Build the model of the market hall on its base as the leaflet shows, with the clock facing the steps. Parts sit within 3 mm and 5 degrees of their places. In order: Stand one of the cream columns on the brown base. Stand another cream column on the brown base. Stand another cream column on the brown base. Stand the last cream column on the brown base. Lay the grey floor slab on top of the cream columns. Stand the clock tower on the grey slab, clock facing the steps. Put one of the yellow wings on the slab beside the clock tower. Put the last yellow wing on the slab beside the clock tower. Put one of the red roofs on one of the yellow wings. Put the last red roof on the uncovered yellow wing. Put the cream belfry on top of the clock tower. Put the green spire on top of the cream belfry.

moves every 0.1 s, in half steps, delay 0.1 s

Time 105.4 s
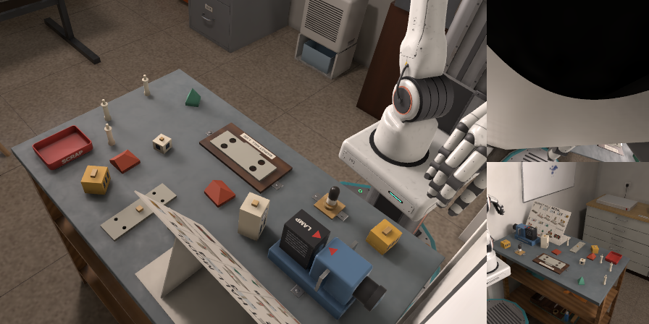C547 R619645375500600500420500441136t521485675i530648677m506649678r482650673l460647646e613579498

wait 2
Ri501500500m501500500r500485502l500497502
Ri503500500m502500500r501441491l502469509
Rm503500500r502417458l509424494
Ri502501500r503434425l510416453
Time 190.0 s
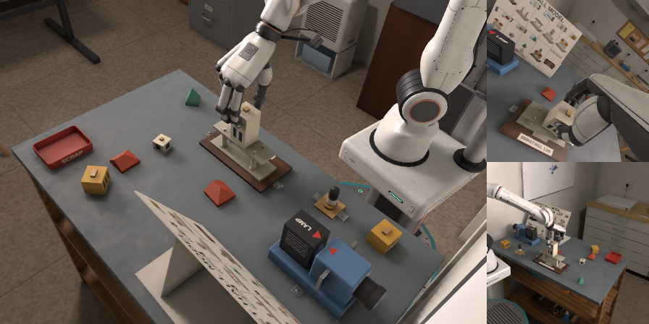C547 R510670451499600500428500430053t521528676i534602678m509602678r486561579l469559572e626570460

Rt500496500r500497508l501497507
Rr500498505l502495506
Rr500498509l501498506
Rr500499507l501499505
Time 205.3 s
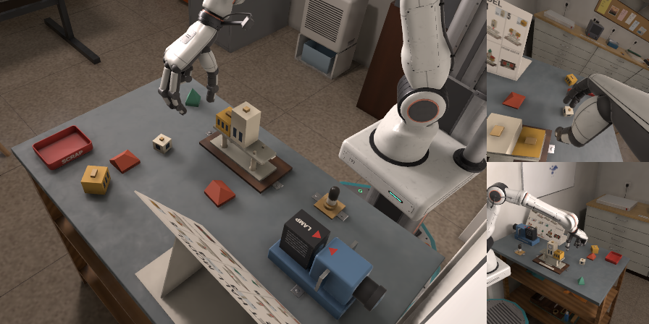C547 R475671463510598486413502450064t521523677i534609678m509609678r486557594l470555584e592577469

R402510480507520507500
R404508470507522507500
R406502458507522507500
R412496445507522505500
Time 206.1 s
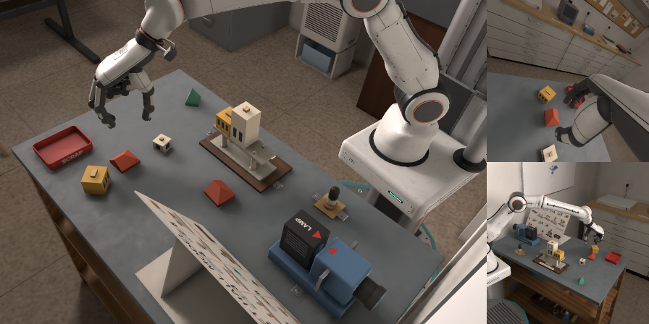C547 R435672445504600493402502479064t521523677i534609678m509609678r486557594l470555584e567591462

R438508417507520505500
R439528420507522505500
R449552434508522503500
R464572453508520503500
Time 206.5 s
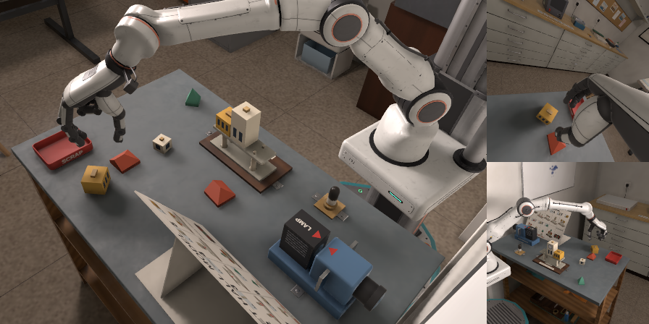C547 R421675428501600497400501495064t521523677i534609678m509609678r486557594l470555584e557602452

R477576471506516503500
R490564486504510503500
R497544495502506502500
R500518498502502502500
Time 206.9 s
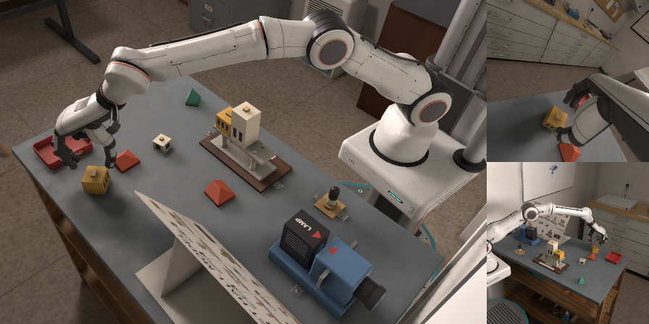C547 R416690423501600500400501506064t521523677i534609678m509609678r486557594l470555584e550613445

R502502498
hold
hold
hold
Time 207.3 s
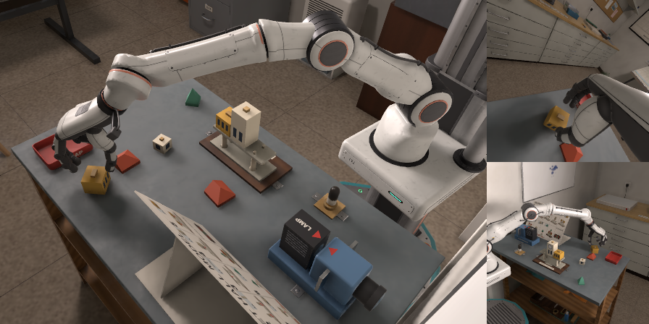C547 R416691423500600501400500507064t521523677i534609678m509609678r486557594l470555584e550613445

hold
R504498501
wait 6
R502510500t500503500i500499500m500498500
R500524500t500507499i500497500m500497499r500500498l500500498
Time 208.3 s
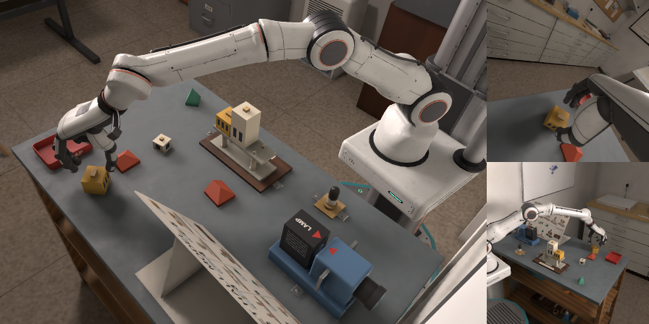C547 R416691423500600501400500507064t521523677i534609678m509609678r486557594l470555584e550613445

R500536500498500500500t500502500i500499500m500499500r500500499l501500500
R502536500t500499500r500500501l500500501
R502530500r500500501
R502522500
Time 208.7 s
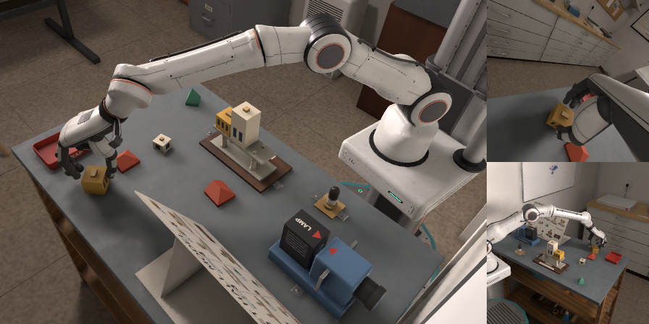C547 R416698423501600500400501507059t521527676i534608678m509608678r486557593l470555584e549615445

R502512500
hold
hold
hold
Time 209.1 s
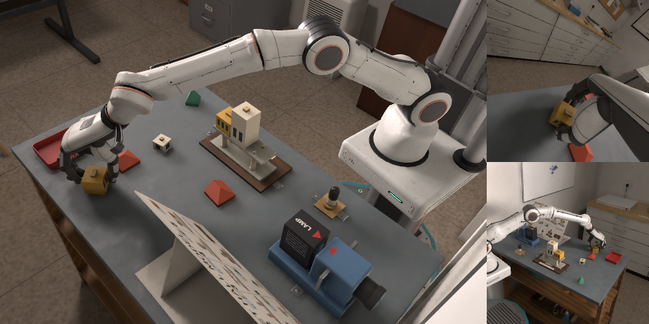C547 R416702423500600500400500507061t521526676i534608678m509608678r486557594l469555585e549616445

hold
Rt500505500i500495500m500495500
hold
Ri500495500m500495500
Rt500504500i500495500m500495500
Ri500495500m500495500
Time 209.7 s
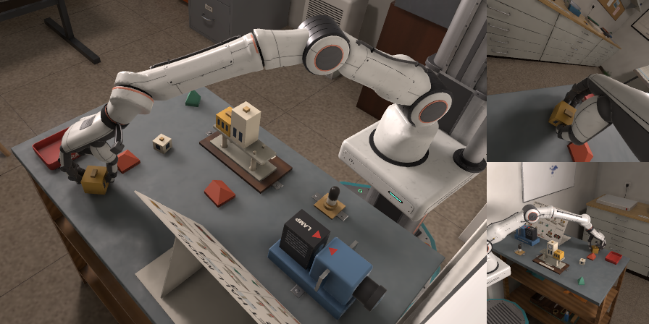C547 R416702423500600500400500507051t521530677i534603678m509603678r486557594l469555585e549616445

Rt500499500i500499500m500499500
Rt500507499i500498500m500497499r500500498l501500499
Rt501514498i499495499m500495498r500500496l501501496
Rt501519496i499493498m500492497r500500496
Rt501517496i499492498r500500496l501501496
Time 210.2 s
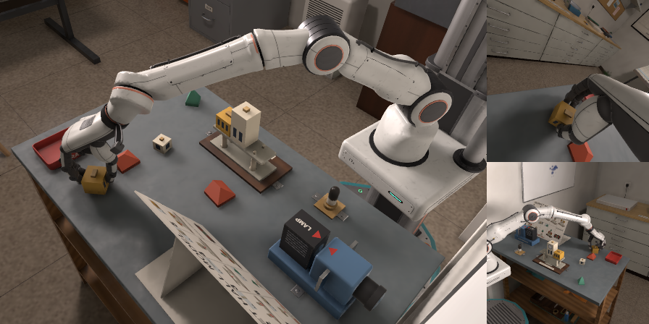C547 R416702423500600500400500507047t522532677i534600678m509600678r486557591l470556582e549616445

R502484498500502502500t501518496i499490498m500490497r500500496l501501497
R500460498500508502500r500500496l501501497
R499428496500518500500r500501496l500501497
R495402493500530500500r500501496l500501497
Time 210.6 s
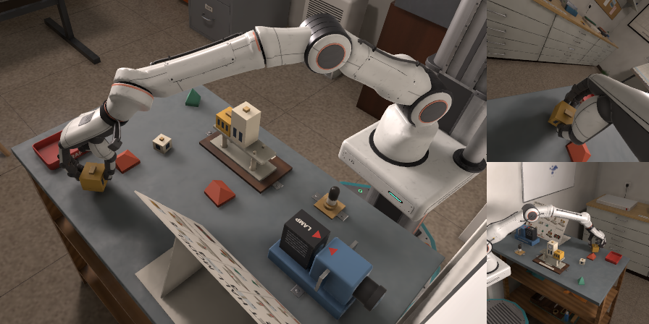C547 R416696423500600500401500511046t522532676i534600678m509600678r486557586l470557578e549615444

R505386495502540500500
R525380496502546498500r499501496l500501497
R551394501502542498500
R572426507502534498500
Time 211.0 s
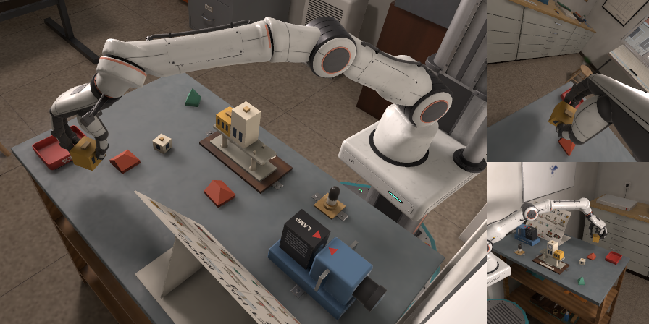C547 R418673422499600499409499541046t522532676i534600678m509600678r486558581l469559574e551614440

R585446513502528498500r500502499l500501499
R601454516500528498500
R614458521501528496500
R624466523503526496500r499502499
